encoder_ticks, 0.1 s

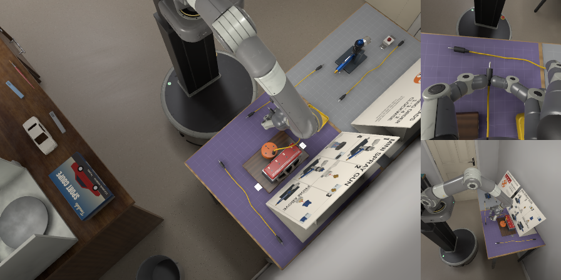R joints 11 59 20 85 -38 87 -111, 521 39 38, -57 4 -82, -10 99 11, 4, tips 0 -17 158, 30 106 171, 0 10 161, -30 108 170. Torso joints 841. Base. Camera 903 -377 1388, -30 10 -95, 56 82 -9
2175,2721,2277,3016,1615,3039,790,4,0,-17,158,30,106,171,0,10,161,-30,108,170,841,0,0,2048

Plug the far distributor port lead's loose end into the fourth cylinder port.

2175,2722,2276,3014,1614,3042,788,0,0,-9,154,30,98,175,0,-2,154,-30,106,171,841,0,0,2048
